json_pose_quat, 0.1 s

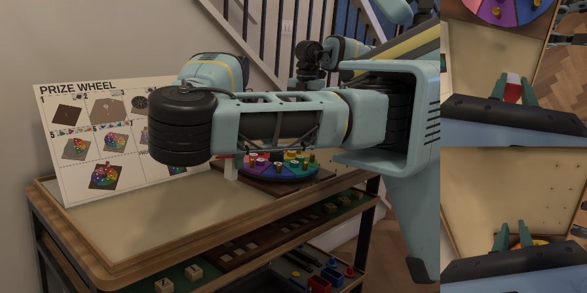R 520 -140 140, 0 0 -100, -97 -26 0, 21. L 374 297 113, 1 -10 -99, -100 2 -1, 29. Base. Camera -234 851 408, 73 -61 -30, -64 -77 2
{"right": {"position": [0.520, -0.140, 0.140], "rotation": [0.001, 0.794, -0.608, 0.001], "gripper": 0.021}, "left": {"position": [0.374, 0.297, 0.113], "rotation": [0.034, 0.699, -0.713, 0.038], "gripper": 0.029}, "base": [0.000, 0.000, 0.000]}

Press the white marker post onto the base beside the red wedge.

{"right": {"rotation": [0.000, 0.794, -0.608, 0.000]}, "left": {"position": [0.414, 0.252, 0.129], "rotation": [0.022, 0.809, -0.585, 0.055], "gripper": 0.017}}
